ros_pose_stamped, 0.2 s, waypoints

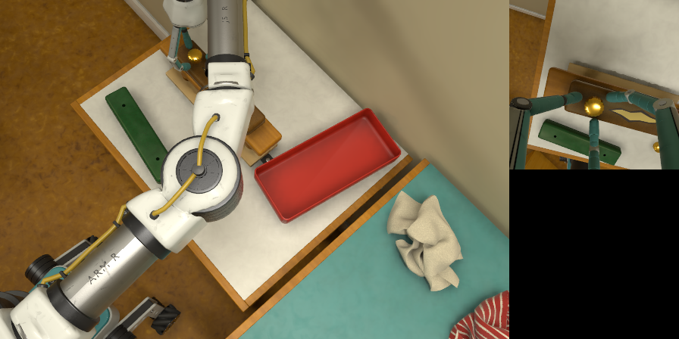R 676 14 137, 0 0 -100, -37 -93 0, 42, tips 0 -27 200, 24 14 199, -24 14 199. Camera 314 -411 1018, 27 18 -94, 64 -76 3
pose: {position: {x: 0.6759, y: 0.0140, z: 0.1365}, orientation: {x: 0.982, y: -0.190, z: 0.001, w: 0.001}}
gripper: {position: 0.0419}
thumb: {thumb_x: 0.0000, thumb_y: -0.0274, thumb_z: 0.1998}
index: {index_x: 0.0235, index_y: 0.0140, index_z: 0.1990}
middle: {middle_x: -0.0236, middle_y: 0.0136, middle_z: 0.1990}

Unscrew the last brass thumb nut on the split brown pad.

pose: {position: {x: 0.6758, y: 0.0141, z: 0.1363}, orientation: {x: 0.869, y: -0.495, z: 0.000, w: 0.001}}
gripper: {position: 0.0420}
index: {index_x: 0.0236, index_y: 0.0140, index_z: 0.1990}
middle: {middle_x: -0.0234, middle_y: 0.0130, middle_z: 0.1989}
